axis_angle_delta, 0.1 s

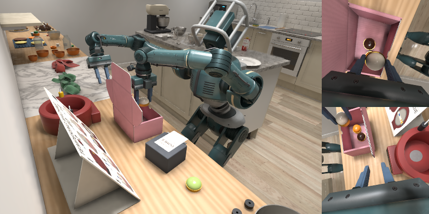R 557 -241 1054, 1 50 -87, 100 -1 0, 33. L 462 -17 1020, 0 0 -100, -100 0 0, 55. Base. Camera 896 729 1476, -51 -71 -49, -83 56 4

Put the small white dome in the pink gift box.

right position: 0.0 0.0 0.0
left position: 0.3 -5.2 -1.2; rotation: -0.77 -0.63 -0.11 0.5; gripper: 5.2
base: 0.0 0.0 0.0
